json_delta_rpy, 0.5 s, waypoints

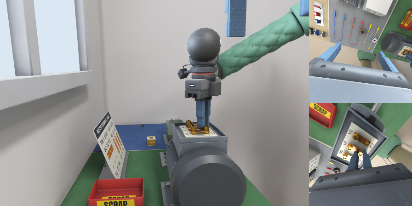R 664 -40 230, 0 0 -100, -75 -66 0, 14. L 734 350 432, 0 0 -100, 0 -100 0, 110. Base. Camera 861 558 389, -10 -98 -16, -99 11 -3

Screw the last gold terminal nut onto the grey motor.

{"right": {"position": {"x": 0.9, "y": -4.0, "z": 14.4}, "grip": 0.26}, "left": {"position": {"x": 0.3, "y": 0.1, "z": -0.3}}}
